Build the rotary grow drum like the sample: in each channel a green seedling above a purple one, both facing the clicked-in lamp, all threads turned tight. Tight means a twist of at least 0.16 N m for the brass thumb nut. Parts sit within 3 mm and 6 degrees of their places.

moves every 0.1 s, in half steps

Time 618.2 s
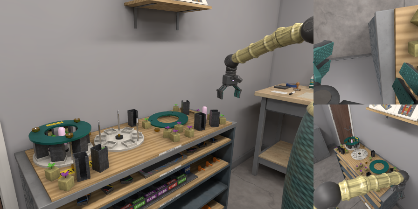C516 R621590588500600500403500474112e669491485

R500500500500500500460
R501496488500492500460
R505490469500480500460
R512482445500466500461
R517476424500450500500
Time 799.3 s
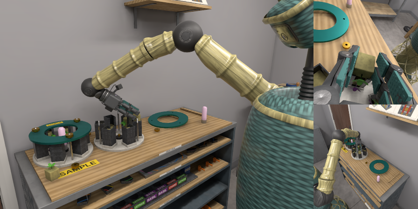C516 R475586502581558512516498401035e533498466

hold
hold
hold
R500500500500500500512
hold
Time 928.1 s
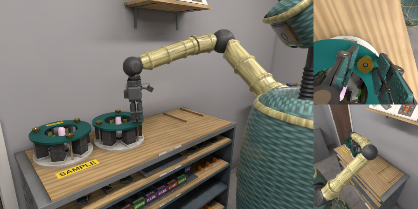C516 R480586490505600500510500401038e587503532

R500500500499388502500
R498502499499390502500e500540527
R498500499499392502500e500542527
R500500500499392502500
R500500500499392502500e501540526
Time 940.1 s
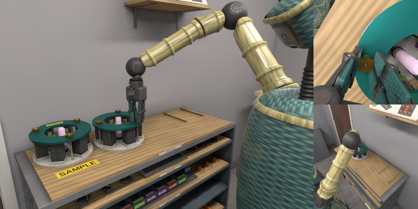C516 R480587490499600499419500559024e588476504

R500500500501618498500e480452407
R500500500501608498500
R500500500501598498500e479468416
R500498500501578498500e478474423
R500498500501542498500
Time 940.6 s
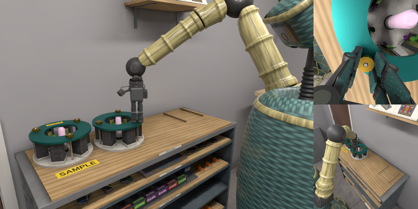C516 R480587490499600500493500600024e583466481

hold
hold
R500498500500498500513
hold
hold
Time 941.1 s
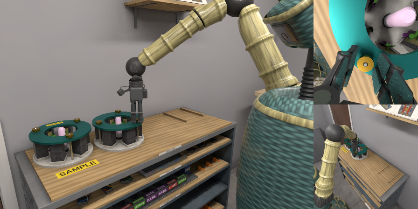C516 R480587490500600500495500600038e582465479

hold
R498500499500496500500
R501500498500460500500
R501502498500414500500e518524572
R502502501500388500500
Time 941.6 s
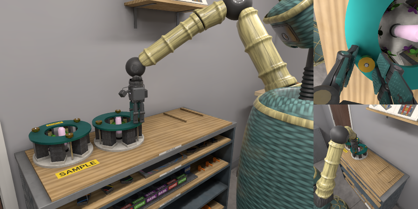C516 R480587490500600500454500589038e584467486

R500500503500382500500e522544597
R498498499500380500500
R498500499500380500500e515552589
R500500500500382500500e512556587
R500502500500382500500
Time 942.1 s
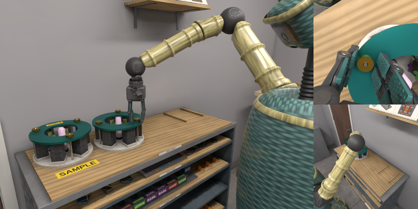C516 R480587490500600500400500496038e588480511

R500500500500384500500e507556569
R500500497500386500500
R500500500498388499500e503556558
R500500500498388499500
R500500500500388500500e499552546
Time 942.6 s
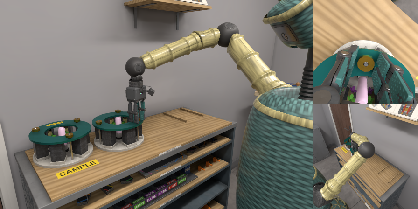C516 R480587490500600500456500410038e590495527

R500500500500390500500
R500502500500392500500e498548538
R498502499500394500500e497548535
R500500497500394500500
R501500498500392500500e498544528
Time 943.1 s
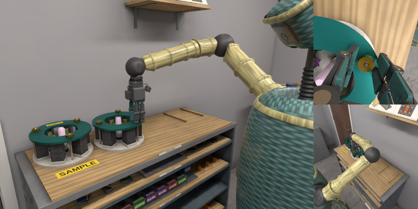C516 R480587490500600500554500416038e589508537

R501500498500392500500
R500502500500394500500e494544525
R498500499500392500500
R500500500500392500500e493540520
R501500498500392500500
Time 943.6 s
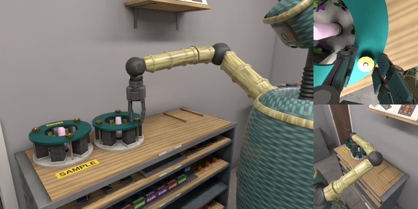C516 R480587490500600500600500502038e588519543

R500500500500394500500e493538517
R500500500500396500500
R498500499500398500500e494532513
R500500497500396500500
R500500497500396500500e494534513
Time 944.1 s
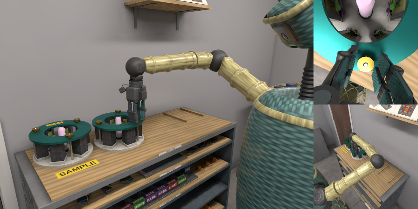C516 R480587490500600500553500585038e586528547

R500500500500398500500
R500500500500398500481e493530510
R500500500500428500500
R500500500500470500500
R500500500
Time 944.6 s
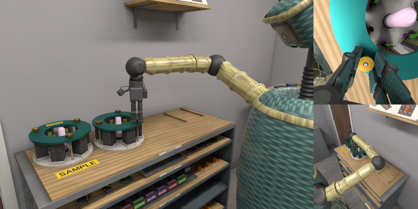C516 R480587490500600500494500600025e585534549

hold
R500500500500532500492
R500500500500574500500e500484493
R500500500500598500500
R500500500500602500500e505472489
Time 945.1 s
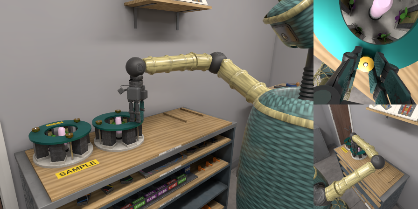C516 R480587490500600500548500588024e586530548

R500500500501604498500
R500500500500604500500e504468488
R500500500500604500500
R500500500500604500500e503468485
R500500500500604500500
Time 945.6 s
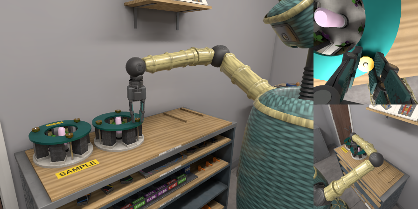C516 R480587490500600500600500510024e587522545

R500500500500604500500e504466483
R500500500501606498500
R500500500500606500500e502464480
R500500500500608500500
R500500500501608498500e501460474
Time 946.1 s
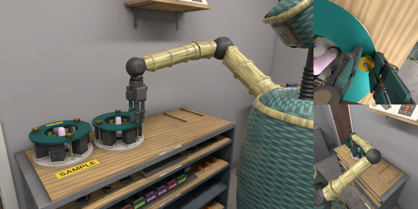C516 R480587490500600500562500421024e589511539

R500500500501608498500
R500500500500608500500e502458472
R500500500500608500500
R500500500500610500500e500456466
R500500500501610498500
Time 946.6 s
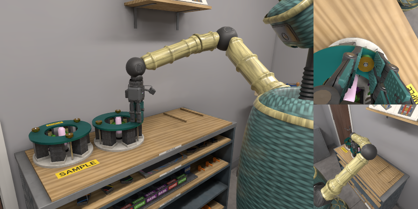C516 R480587490500600500464500407024e590500531

R500500500500610500500e498452457
R500500500500612500500
R500500500500614500500e495448445
R500500500501614498500e494448442
R500500500501616498500e492448435
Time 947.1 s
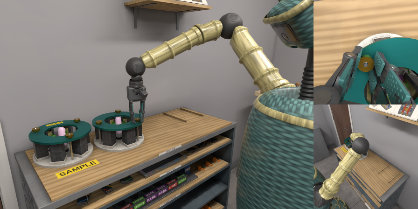C516 R480587490500600500401500486024e589486518

R500500500501618498500
R500500500501620498500e486446419
R500500500501620498500
R500500500501618498500e480452410
R500500500501612498500
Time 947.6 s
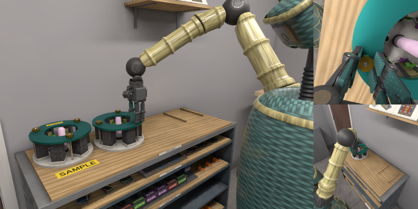C516 R480587490499600499444500583024e586472496

R500500500501602498500e477466418
R500500500501590498500
R500500500501556498500e480480435
R500500500501522498500
hold
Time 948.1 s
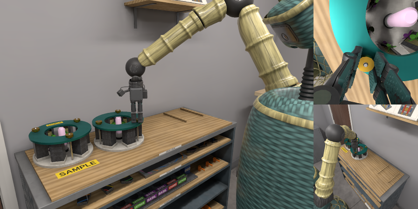C516 R480587490500600500494500600025e582465479

hold
R500498500502502501514
hold
R500498500500502500500
hold
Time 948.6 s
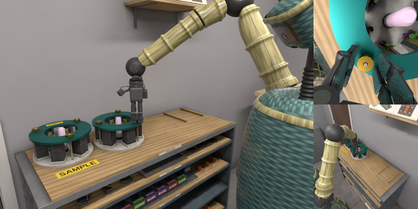C516 R480587490500600500495500600039e582465479

hold
hold
hold
R501482498e502490480
R501460498e507482456
R501438496e511474436
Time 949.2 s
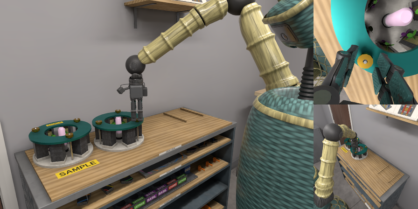C516 R480583490500600500495500600039e583463474

R502424494500500500515e514472422
R510408485e524466404
R524400470500500500535
R538412453
R545440446501500498525
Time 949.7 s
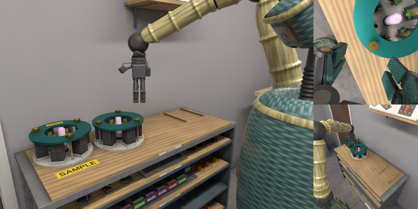C516 R485559484499600500495500600080e593455454

R538466453
R523480467e530490485
R510492485498500499500e514496500
R504500498
hold
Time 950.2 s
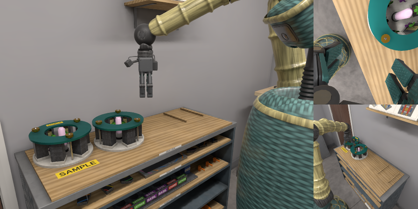C516 R491554477500600500495500600090e600452448

hold
hold
hold
hold
hold
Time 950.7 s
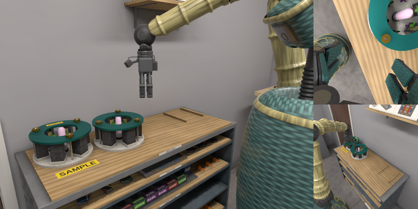C516 R491554476500600500495500600090e600452449

hold
hold
hold
hold
hold
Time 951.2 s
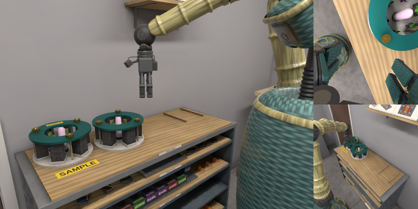C516 R491554476500600500495500600090e600452449

done
